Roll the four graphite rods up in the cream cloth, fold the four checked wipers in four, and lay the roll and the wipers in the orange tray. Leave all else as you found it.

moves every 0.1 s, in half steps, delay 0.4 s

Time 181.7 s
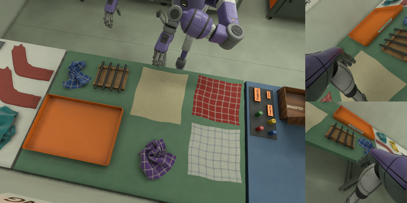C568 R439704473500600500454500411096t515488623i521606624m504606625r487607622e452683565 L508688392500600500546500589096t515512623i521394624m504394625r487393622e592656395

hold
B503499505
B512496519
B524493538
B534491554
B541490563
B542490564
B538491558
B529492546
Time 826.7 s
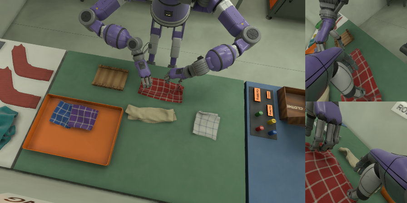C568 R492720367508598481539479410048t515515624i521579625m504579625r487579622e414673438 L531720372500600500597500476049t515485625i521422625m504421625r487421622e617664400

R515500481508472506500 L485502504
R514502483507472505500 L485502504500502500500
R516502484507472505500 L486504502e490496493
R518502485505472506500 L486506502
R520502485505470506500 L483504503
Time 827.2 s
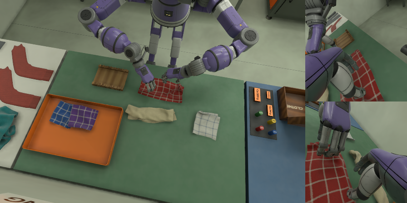C568 R495720363507599491559488420048t515515624i521579625m504579625r487579622e417666431 L527721373500600500597500475049t515485625i521422625m504421625r487421622e614665398

R523506484504468505500 L482506505500502500500
R527508482504464505500 L481508503
R533510481502462504500 L478510504
R534512482502462504500 L478512504
R534518487502466504500e547512467 L481514503499502502500
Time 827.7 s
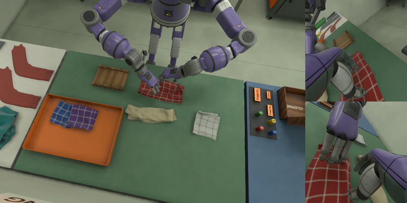C568 R500721360504600497579495438048t515515624i521579625m504579625r487579622e423663423 L523722374500600500596500474049t515485625i521422625m504421625r487421622e611665396

R530520489502470504500e544510472 L485516504
R524522490500478503500e538512478 L488520504
R517526493499486502500 L492524501
R511532495499492502500 L494528501
R506536499 L498530499500500500500
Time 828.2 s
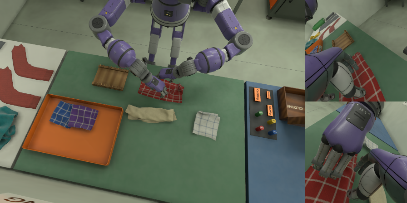C568 R509725355500600501595500468048t515515624i521579625m504579625r487579622e435666414 L518726375500600500596500472049t515485625i521422625m504421625r487421622e607668395

R503534500500500500500 L500530500
R500526500 L502524501
R500516500 L500514500
hold
L500500500
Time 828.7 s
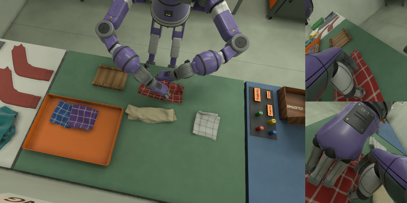C568 R511732354500600500596500473048t515515624i521579625m504579625r487579622e440671413 L517733375500600500596500472049t515485625i521422625m504421625r487421622e606672395

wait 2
R500502500 L500502500
R500506500 L500506500
R500508500 L500506500
R500508500 L500506500
R500506500 L500506500
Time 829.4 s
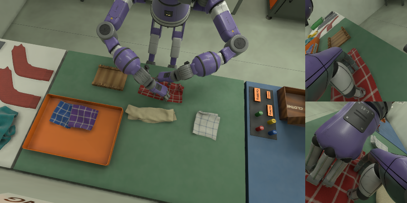C568 R511735354500600500596500472048t515515624i521579625m504579625r487579622e440672413 L517735375500600500596500472049t515485625i521422625m504421625r487421622e606673395

R500506500 L500506500
R500508500 L500506500
R500508500 L500506500
R499510502 L500508500
hold
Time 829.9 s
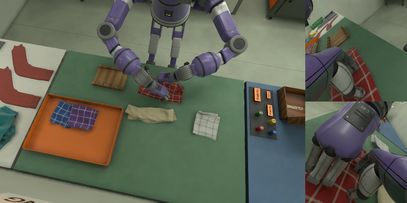C568 R511736354500600500596500472048t515515624i521579625m504578625r487579622e441673413 L517736375500600500596500472049t515485625i521422625m504421625r487421622e605673395

R499508502 Li500499500
Rt500500501m500501501 Lt500499499
L500506500
Rm500502501
Lt500499500m500499500
hold
Rt500503500i500497500m500498500r500497500 Lt500497501i500502501m500502501r500503500
